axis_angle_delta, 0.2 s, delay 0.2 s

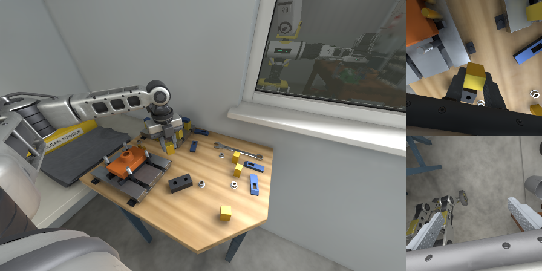R 269 -419 206, 0 0 -100, -7 -100 0, 110. L 410 321 104, 0 0 -100, 83 -55 0, 29. Base. Camera 118 37 457, 71 34 -61, 43 -90 0

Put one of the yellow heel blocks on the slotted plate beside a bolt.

right position: 0.0 0.0 0.0
left position: -2.2 8.4 4.9; rotation: 0.00 0.00 1.00 13.2; gripper: 0.0
base: 0.0 0.0 0.0
